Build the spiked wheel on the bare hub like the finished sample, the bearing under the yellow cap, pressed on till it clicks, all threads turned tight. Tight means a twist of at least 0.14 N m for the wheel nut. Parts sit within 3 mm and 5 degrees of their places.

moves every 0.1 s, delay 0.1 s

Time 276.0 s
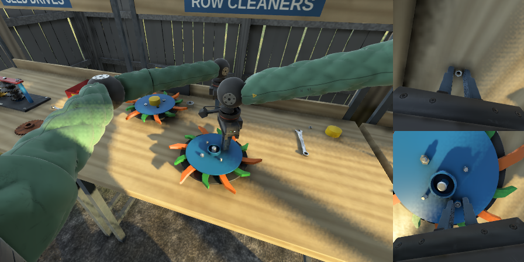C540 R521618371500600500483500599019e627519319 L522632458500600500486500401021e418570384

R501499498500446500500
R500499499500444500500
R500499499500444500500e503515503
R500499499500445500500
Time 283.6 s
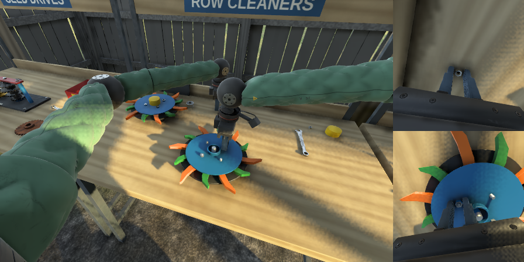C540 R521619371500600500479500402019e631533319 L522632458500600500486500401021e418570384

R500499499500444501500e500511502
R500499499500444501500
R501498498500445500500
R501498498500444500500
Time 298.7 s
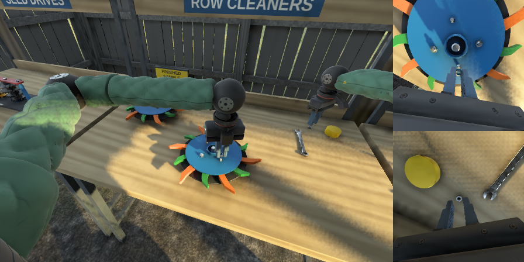C539 R627626417500600500411500455021e658545295 L515613355500600500599500510012e392566378

L499499500
R498498499
hold
hold
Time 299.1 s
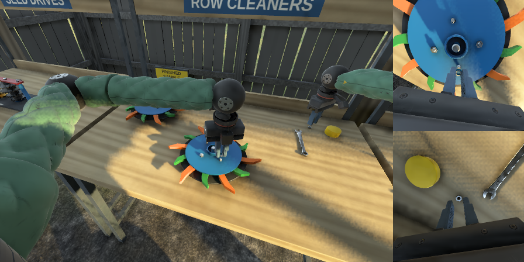C539 R627626417500600500411500455021e658545295 L514613355500600500599500511012e391566378

R500503499 L500503499e500501501
R499508499 L500507499
R499511498e494508509 L500509499
R499509499e494507509 L500508499
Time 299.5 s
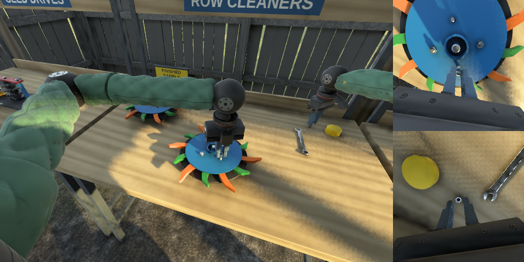C539 R627626417500600500411500455021e659545296 L515613355500600500599500511012e391565378

R499508498e494508509 L499507498
R499506498e494510509 L499505499
hold
hold
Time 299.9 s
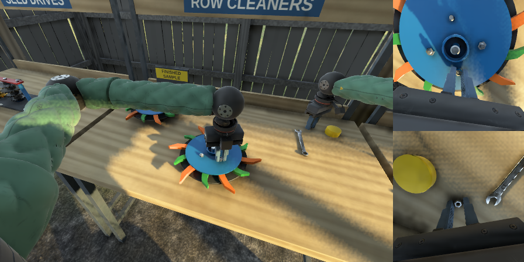C539 R627632416500600500411500455021e658547296 L515618355500600500599500511012e391567378

R500498500
hold
hold
hold
L499499499500523500500
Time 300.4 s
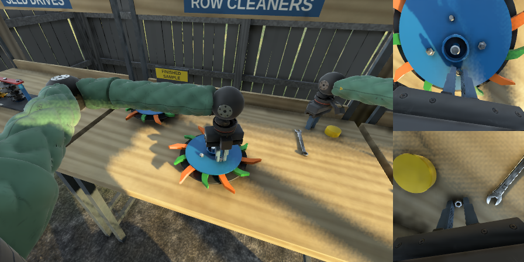C539 R627632417500600500411500455021e658548296 L515618355500600500599500511012e391567378

L499499499500546500500
L499499499500555500500
L499499499500555500500
L499499499500556500500e501500500
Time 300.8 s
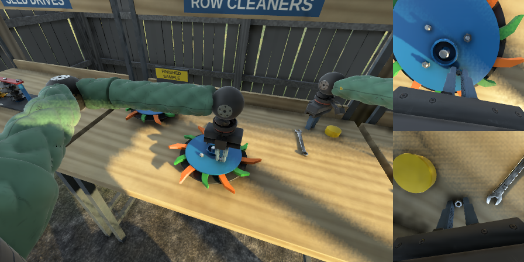C539 R627632416500600500411500455021e658547296 L515618355500600500595500468012e391568378

L499499499500555500500
L499499499500555500500
L500499499500555500500e503499501
L500499499500555500500
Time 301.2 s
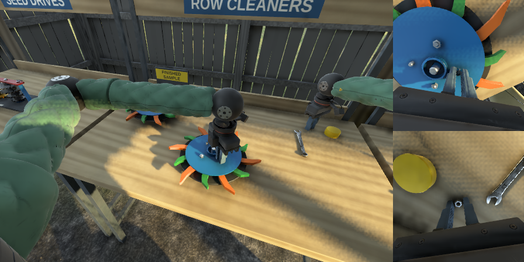C539 R627633416500600500411500455021e658548296 L515619355500600500530500405012e391568378

L500499499500554500500
L499499498501555500500e500497501
L499499498500555500500
L500499498500555500500
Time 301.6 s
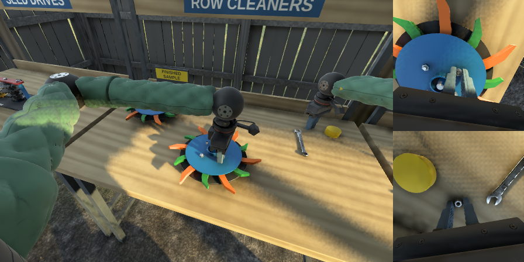C539 R627632416500600500411500455021e658547296 L515618355500600500450500413012e391565378

L500499498500555500500
L499499498500556500500e502500500
L499499498500554500500
L499499498500555500500
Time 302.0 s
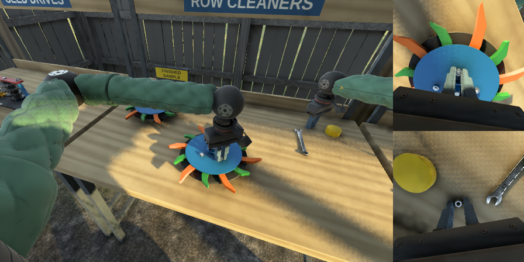C539 R627632416500600500411500455021e658547296 L515618355500600500402500478012e391564378

L499499498500555500500e501500501
L499499498500555500500
L499499498500556500500e502501500
L499499498500556500500
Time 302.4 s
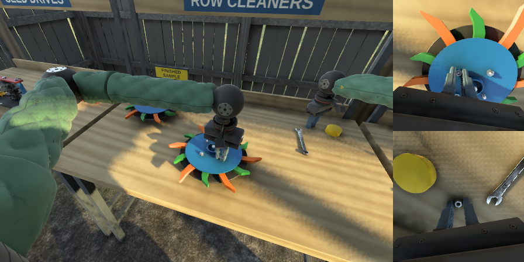C539 R627630416500600500411500455021e658547296 L515616355500600500418500557012e391561378

L499499498500552500500
L499499498500539500500e502500501
L499499498500523500510
L499499498500511500507
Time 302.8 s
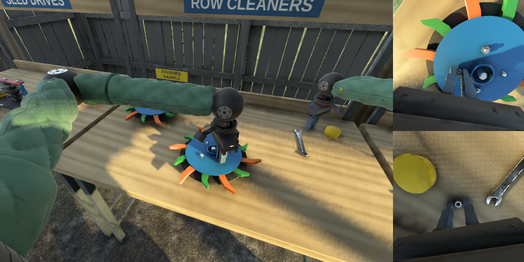C539 R627632416500600500411500455021e658547296 L515618355501600501477500597012e391561378

hold
hold
L499499500500496500500
L499499500500476500500
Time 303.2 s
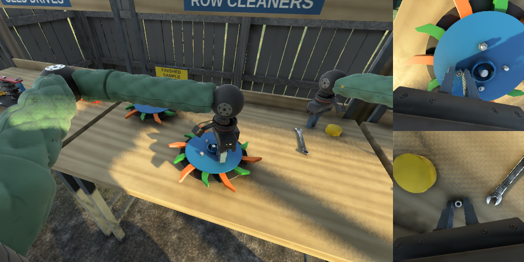C539 R627630416500600500411500455021e658547296 L515616355501600500486500599019e391560378

L500499499500456500500
L500498499500447500500
L500498499500445500500e502503500
L499499499500445500500
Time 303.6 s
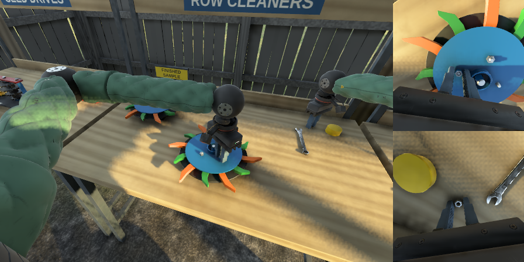C539 R627630416500600500411500455021e658547296 L515616355500600500437500577019e391561378

L499499499500444500500
L499500499500444500500e500506501
L500498500500445500500
L500498499500445500500
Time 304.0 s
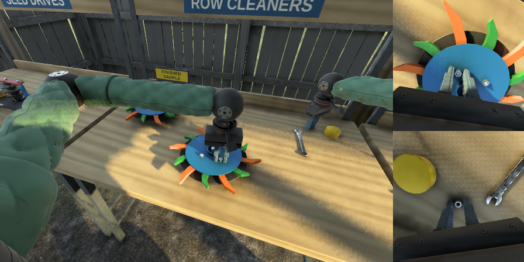C539 R627632417500600500411500455021e658547296 L515618355500600500400500504019e391563378

L500498499500444500500e502504500
L499499499500445500500
L499499499500445499500
L499500499500444499500e500504500
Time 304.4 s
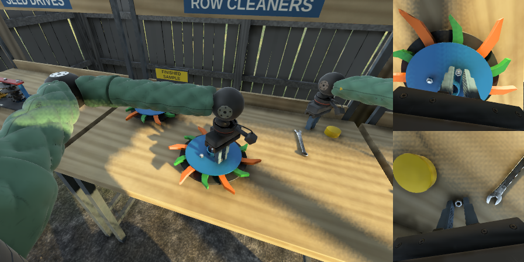C539 R627633416500600500411500455021e658548296 L515619355500600500429500430019e391566378

L499499499500445500500
L500498499500445500500
L500497499500445500500
L499499499500444500500e503506500
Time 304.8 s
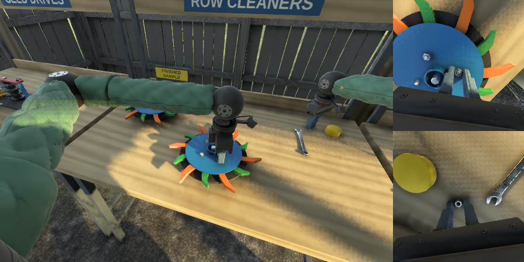C539 R627631416500600500411500455021e658547296 L515618355500600500494500400019e391565378

L499500499500444500500
L499499499500445500500e502506500
L499499499500444499500
L500498499500445499500e500503500
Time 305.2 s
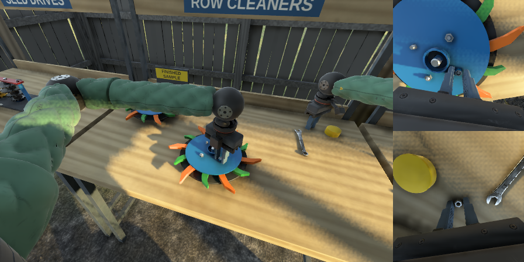C539 R627632416500600500411500455021e658548296 L515618355500600500577500437019e391568378

L500499499500445500500
L500498499500445500500
L499498499500449499500
L499499499500468499500
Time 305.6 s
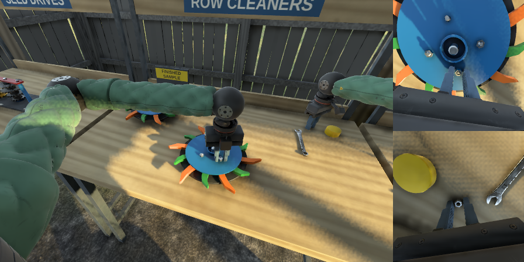C539 R627632416500600500411500455021e658547296 L515618355500600500599500515019e391569378

L499500499500488500500
hold
hold
L500498499500500500481
hold
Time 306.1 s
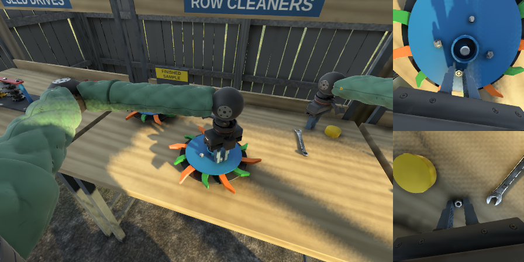C539 R627632416500600500411500455021e658547296 L515618355500600500590500543019e391570378

hold
L499499499
hold
hold
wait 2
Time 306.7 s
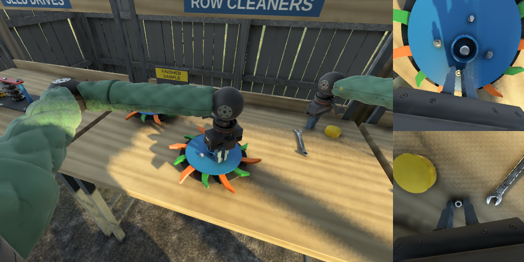C539 R627632416500600500411500455021e658547296 L515618355500600500590500543012e391570378

L499499499500504500500e501500500
L499499499500523500500e501497501
L499499499500543500500
L499499499500552500500
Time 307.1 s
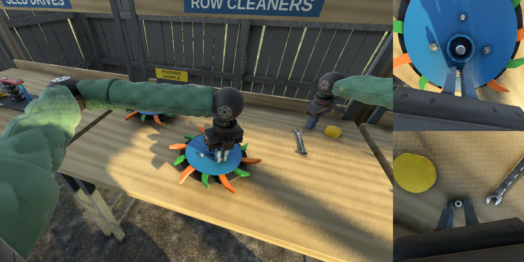C539 R627631417500600500411500455021e658547296 L515617355500600500598500520012e391568378

L499499499500554500500e501499500
L499499499500554500500
L499499499500554500500
L499499499500554500500e502500500
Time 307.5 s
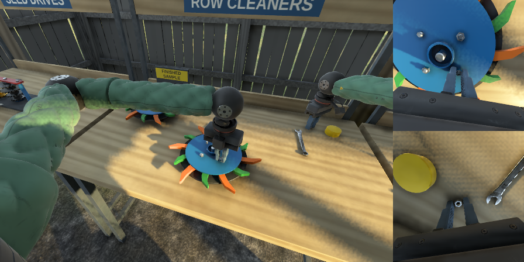C539 R627632416500600500411500455021e658547296 L515618355500600500587500451012e391567378

L500499499500555500500
L500499499501553500500
L500499499501555500500e503499501
L500499499500554500500
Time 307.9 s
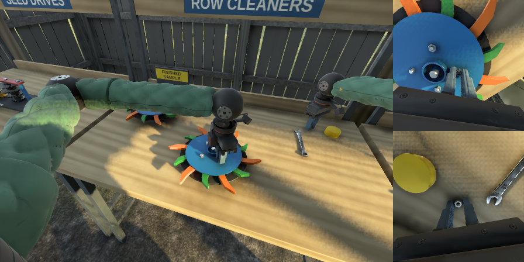C539 R627633416500600500411500455021e658548296 L515619355500600500515500401012e391568378

L500499499500555500500
L500499499500553500500e502498501
L500499499500553500500
L500499499500555500500
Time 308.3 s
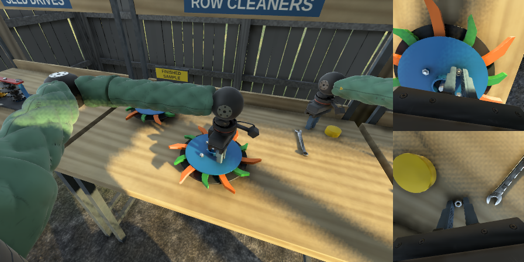C539 R627632416500600500411500455021e658547296 L515618355500600500439500421012e391565378

L500499498500554500500
L500499498501555500500e502498501
L500499498500555500500
L499499498500553500500
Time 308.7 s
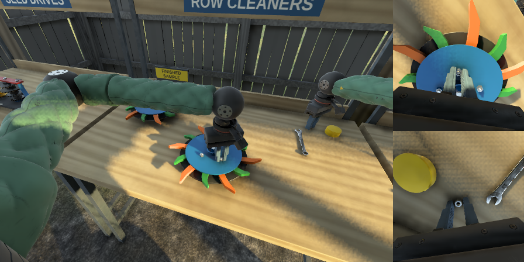C539 R627632416500600500411500455021e658547296 L515618355500600500402500482012e391564378

L499499498500554500500
L499499498500554500500e501500500
L499499498500554500500
L499499499500553500500
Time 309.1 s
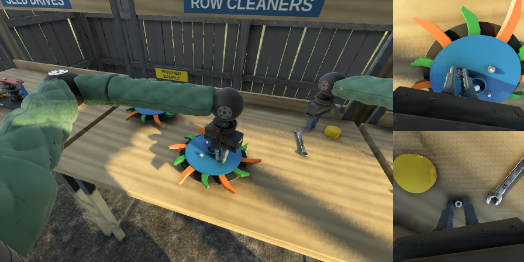C539 R627632416500600500411500455021e658548296 L515619355500600500419500559012e391564378

L499499499500551500500e502500501
L499498499500538500500
L499498499500523500510
L499498499500511500507
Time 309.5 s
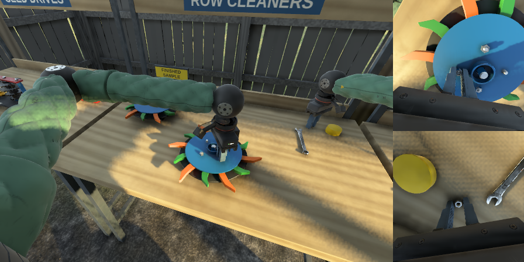C539 R627630416500600500411500455021e658547296 L515617355500600500481500598012e391560378

hold
hold
L499499499500496500500
L499499499500477500500
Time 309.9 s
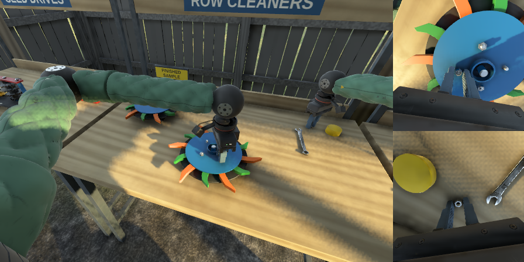C539 R627631416500600500411500455021e658547296 L515617355500600500486500599019e391561378

L500499499500456500500
L500499499500447500500e502503500
L499499499500444500500
L499499499500445500500
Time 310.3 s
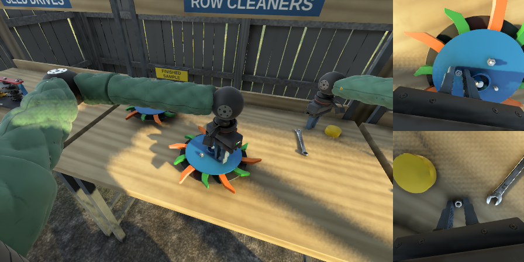C539 R627633416500600500411500455021e658548296 L515619355500600500429500571019e391564378

L499500499500445500500e502506501
L500498500500444500500
L500498499500445500500
L500497499500444500500e503504500
